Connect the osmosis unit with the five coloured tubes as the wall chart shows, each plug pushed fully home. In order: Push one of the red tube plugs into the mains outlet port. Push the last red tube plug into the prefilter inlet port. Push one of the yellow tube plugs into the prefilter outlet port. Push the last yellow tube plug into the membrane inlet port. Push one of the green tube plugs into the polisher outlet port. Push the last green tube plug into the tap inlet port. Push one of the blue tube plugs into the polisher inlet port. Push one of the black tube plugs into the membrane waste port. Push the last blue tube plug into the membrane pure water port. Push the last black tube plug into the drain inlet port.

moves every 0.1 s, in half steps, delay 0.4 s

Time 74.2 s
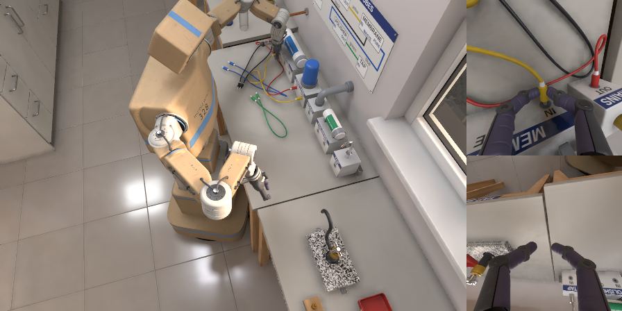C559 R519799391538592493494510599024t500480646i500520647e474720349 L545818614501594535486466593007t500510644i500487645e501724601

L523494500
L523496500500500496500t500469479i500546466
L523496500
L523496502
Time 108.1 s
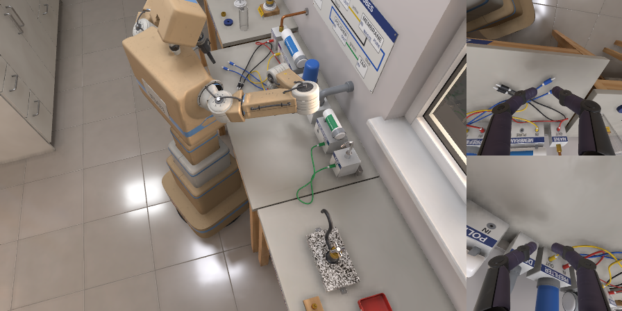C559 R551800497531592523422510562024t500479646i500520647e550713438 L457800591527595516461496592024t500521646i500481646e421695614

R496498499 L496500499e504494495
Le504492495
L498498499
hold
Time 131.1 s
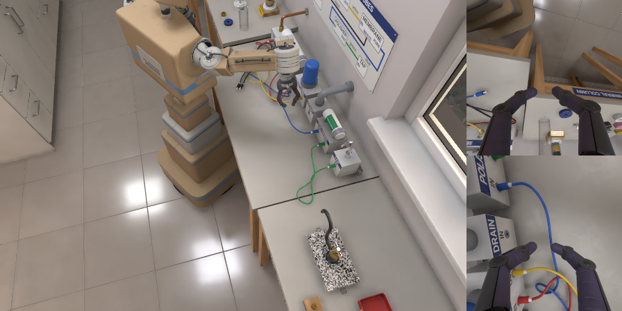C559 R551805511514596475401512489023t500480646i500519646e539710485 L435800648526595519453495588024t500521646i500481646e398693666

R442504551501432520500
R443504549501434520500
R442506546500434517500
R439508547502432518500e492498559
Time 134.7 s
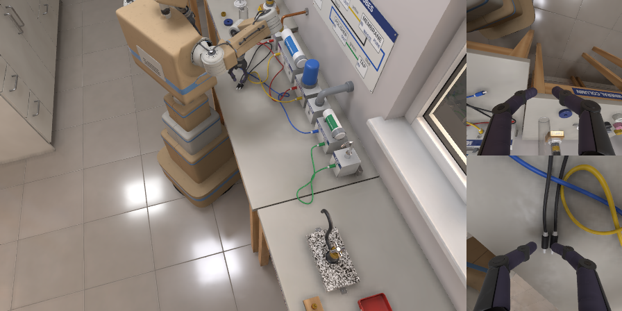C559 R491821569496600493592501460024t500480646i500519646e526719548 L434800648526595519453496588024t500521646i500481646e397693666

R499504497
R491502501i500502501
R483500504
R479500505
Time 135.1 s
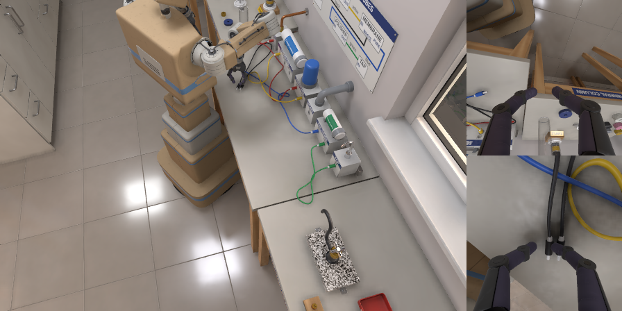C559 R491825570496600494592501460023t500480646i500519646e526722548 L434800648526595518453496588024t500521646i500481646e397693666

R486506503
R496510500i500499500
R501510498
R503508497t500505500i500495500
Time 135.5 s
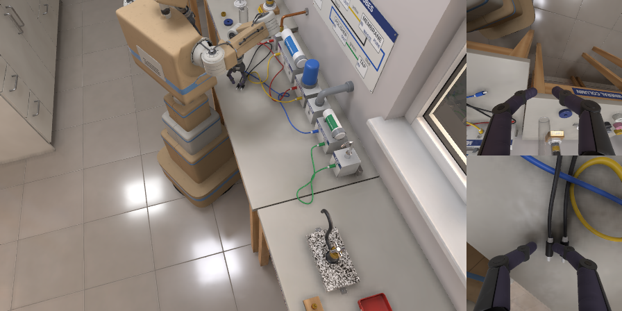C559 R489826570496600494592501460025t500480646i500521647e524723551 L434800648526595519453496588024t500521646i500481646e398693666

R501508496
hold
Rt500505500i500496501
R501508496t500505500
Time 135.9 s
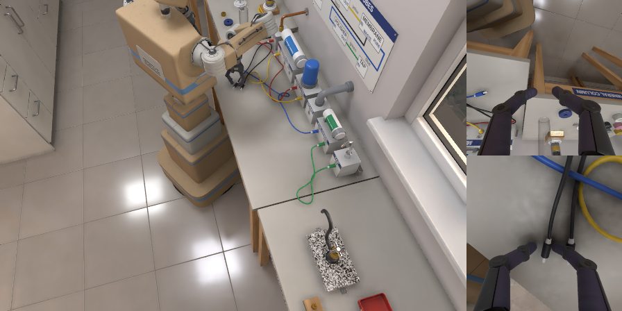C559 R488827571497600494592501460024t500479646i500520646e524724551 L434800648526595519453496588024t500521646i500481646e398693666

Rt500505500i500496501
Rt500505500i500496501
Rt500505500i500499501
Rt500512495i500483493
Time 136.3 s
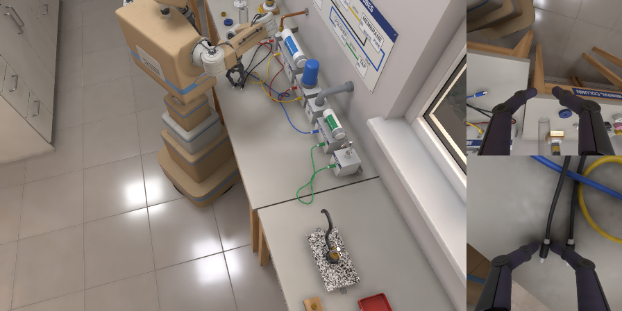C559 R488827571496600494592501460018t500483646i500517646e524724551 L434800648526595518453496588024t500521646i500481646e397693666

Rt500524486i500465480
Rt500534476i500452463
Rt500532478i500453465
hold
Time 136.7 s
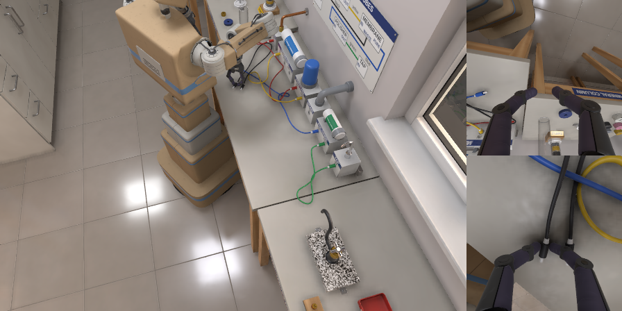C559 R488827571496600494592501460012t500487647i500516647e524724550 L434800648526595518453496588024t500521646i500481646e397693666

Ri500454466
hold
R500504496
R503492497
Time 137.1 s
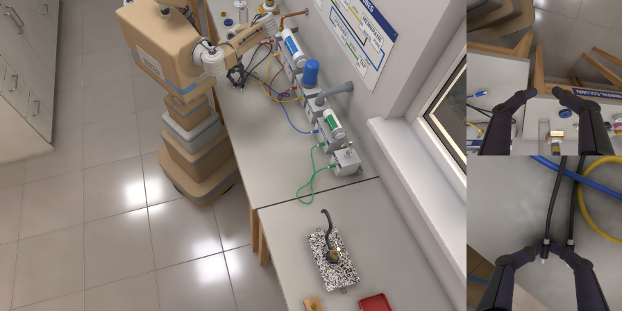C559 R488828571496600494592501460007t500490644i500514645e524724551 L434800648526595518453496588024t500521646i500481646e397693666

R510476497500502500500
R513462499503518497500
R515454499509536493500e511460483
R517456500512552492500
R519460505514564490500
R522466509515566493500
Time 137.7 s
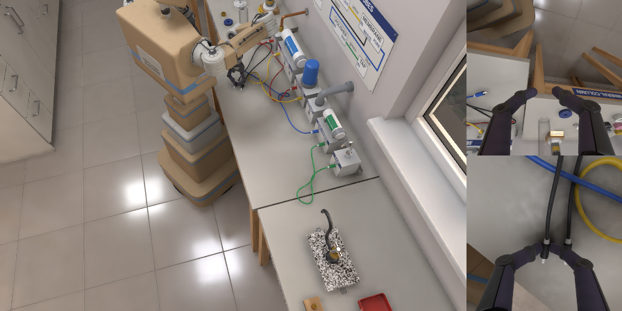C559 R490825571497600495591501458007t500490644i500514645e526721549 L434800648526595518453496588024t500521646i500481646e397693666

R524468511517568494500
R525474514517566496500
R528476517518566498500
R529480520519568501500
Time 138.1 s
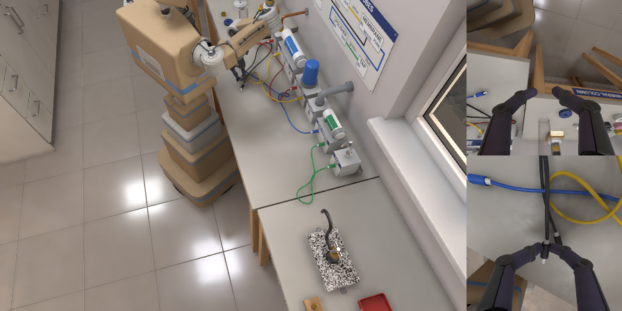C559 R494816572503600505566502425007t500490644i500514645e528714545 L434800648526595518453496588024t500521646i500481646e397693666

R528486521518568503500e506494490
R529490524518568505500
R529492524517566506500
R531492525519566507500
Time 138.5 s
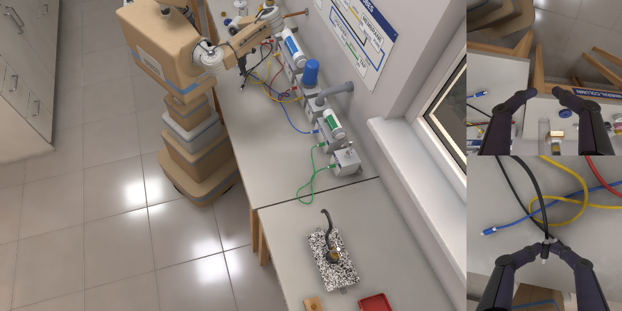C559 R500811576510598515523512404007t500491644i500514645e530712541 L434800648526595518453496588024t500521646i500481646e397693666

R534494522518568509500t500530480i500453465
R537496516517568511500
R539496511517566513500
R542496503514566514500e514506475
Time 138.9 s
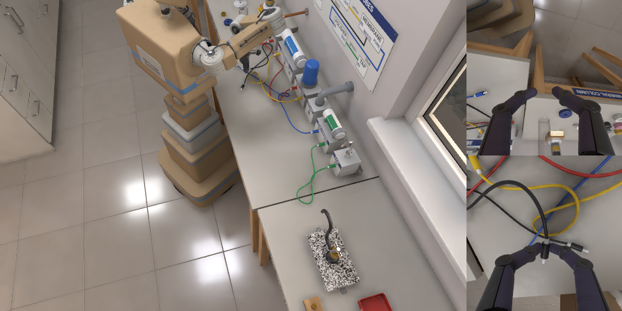C559 R507809582515596522473525407007t500491644i500514645e531712539 L434800648526595518453496588024t500521646i500481646e397693666

R542498497513566516500e515504472
R541500488511568517500
R539500483510568519500
R537502476508568518500
